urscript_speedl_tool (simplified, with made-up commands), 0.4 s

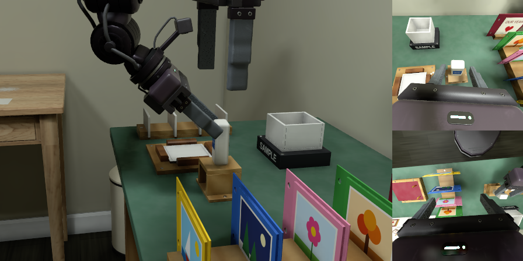R 30 99 543, 0 100 0, -25 0 97, 110. L 32 232 755, 74 67 7, 8 1 -100, 58. Base. Camera 355, 1 31 95, 100 -3 0

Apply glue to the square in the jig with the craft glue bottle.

right: speedl(in_tool([0.000, 0.001, 0.000, 0.00, 0.00, 0.00]), a=5)
right: rq_move(0)
left: speedl(in_tool([0.045, 0.008, -0.051, -0.48, -0.57, 0.59]), a=5)
left: rq_move(143)
set_base([0.000, 0.000, 0.000])
